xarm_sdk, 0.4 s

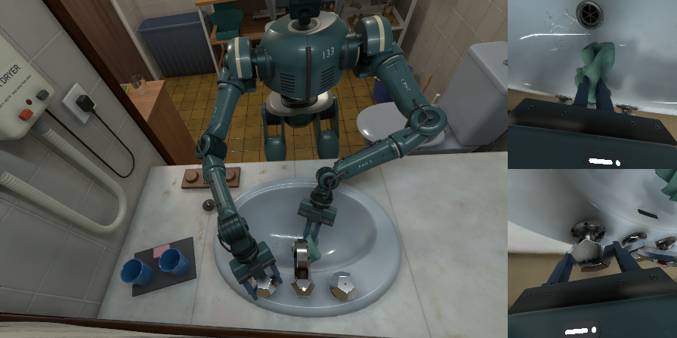R 711 -183 53, 51 29 -81, -49 87 0, 70. L 564 -41 3, 62 -31 -72, 44 90 -1, 14. Base. Camera 821 -111 787, -57 -11 -81, 1 99 -15
right.set_servo_cartesian([711.2, -183.0, 53.1, 179.7, 36.3, -151.1])
right.set_gripper_position(545)
left.set_servo_cartesian([564.1, -41.2, 2.6, -179.4, 43.8, 154.5])
left.set_gripper_position(106)
base.move(0.0, 0.0, 0.0)

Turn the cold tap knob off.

right.set_servo_cartesian([712.1, -183.8, 53.1, 179.7, 36.3, -161.1])
right.set_gripper_position(469)
left.set_servo_cartesian([563.9, -41.1, 3.2, -179.4, 43.9, 154.1])
left.set_gripper_position(55)
base.move(-0.1, 0.0, 0.0)
